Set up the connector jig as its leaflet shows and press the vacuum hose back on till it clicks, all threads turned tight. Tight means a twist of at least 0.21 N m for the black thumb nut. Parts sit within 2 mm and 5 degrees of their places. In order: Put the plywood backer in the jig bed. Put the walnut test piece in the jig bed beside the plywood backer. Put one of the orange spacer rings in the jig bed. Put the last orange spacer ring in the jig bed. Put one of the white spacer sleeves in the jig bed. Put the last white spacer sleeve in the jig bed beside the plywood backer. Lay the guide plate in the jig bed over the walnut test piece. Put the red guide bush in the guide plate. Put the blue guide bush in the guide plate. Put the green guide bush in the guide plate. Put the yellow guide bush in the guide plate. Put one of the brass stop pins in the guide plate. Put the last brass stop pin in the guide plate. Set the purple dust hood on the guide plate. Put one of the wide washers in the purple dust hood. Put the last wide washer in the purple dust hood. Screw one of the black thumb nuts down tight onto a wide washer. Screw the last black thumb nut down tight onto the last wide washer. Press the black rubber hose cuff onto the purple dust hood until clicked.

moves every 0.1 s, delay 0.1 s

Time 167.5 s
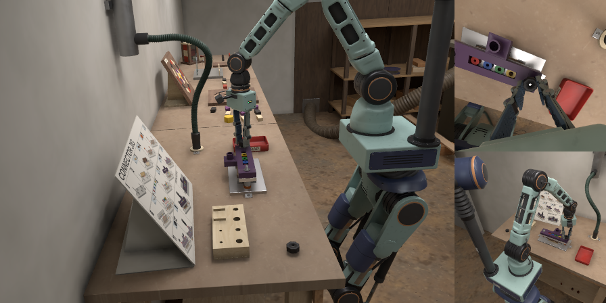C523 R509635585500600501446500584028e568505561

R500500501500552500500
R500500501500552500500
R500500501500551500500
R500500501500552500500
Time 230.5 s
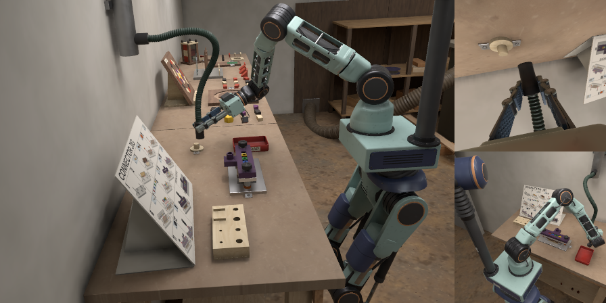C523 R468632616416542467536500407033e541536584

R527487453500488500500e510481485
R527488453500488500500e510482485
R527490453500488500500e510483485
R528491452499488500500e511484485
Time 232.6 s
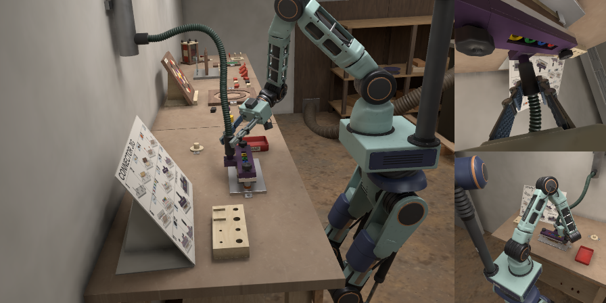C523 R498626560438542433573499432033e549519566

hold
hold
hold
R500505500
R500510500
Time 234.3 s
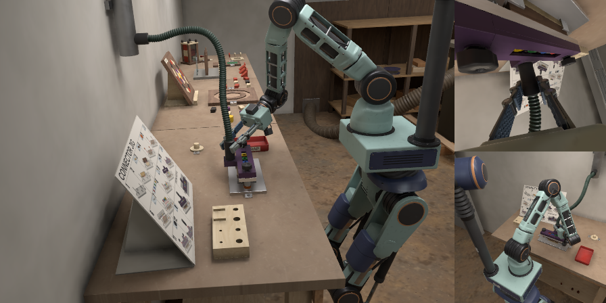C523 R498630561438540433573500432033e545524567

R500498500
hold
hold
R500499500501499500521
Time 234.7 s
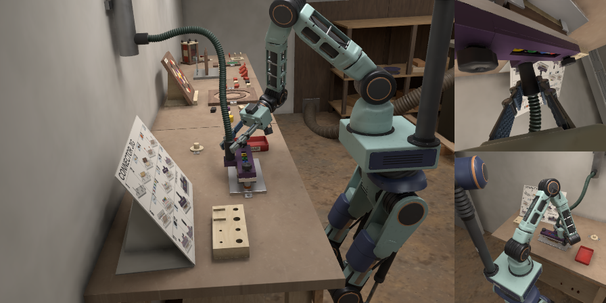C523 R498630561438541433573500432033e546523567

R501500500501498500500
R503500503501500499500
R505498506500502499500
R510493511
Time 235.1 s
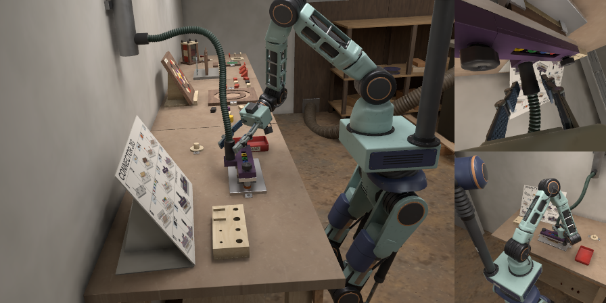C523 R498630561439542433574500432055e546523567

R514489516
R517484520
R520482522500500500500
R520479523
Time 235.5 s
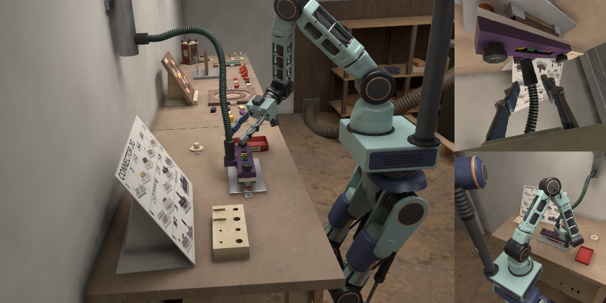C523 R505624568438542434573500431055e550520570

R518479521e514489506
R513483516
R509488510
R504494505
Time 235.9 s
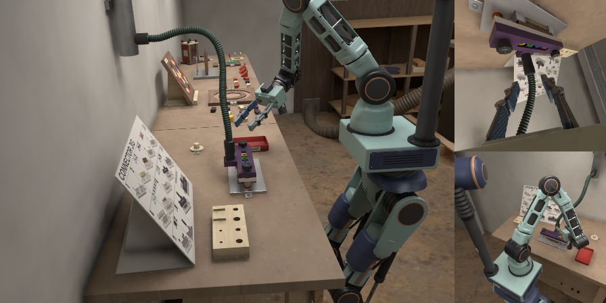C523 R513616576438542434573500431055e556514573

R501498501
hold
hold
hold
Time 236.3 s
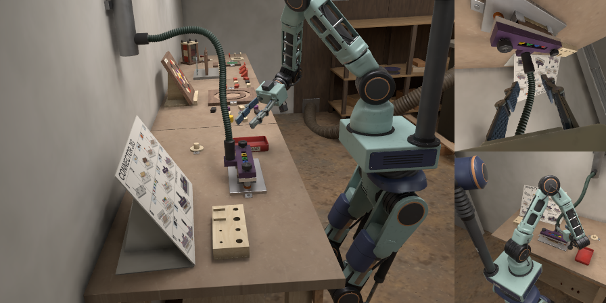C523 R514615577438542434573500431055e558513573

hold
hold
hold
hold
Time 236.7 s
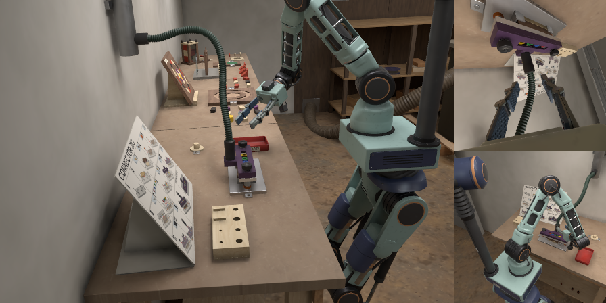C523 R513615577438542434573500431055e558513573

done
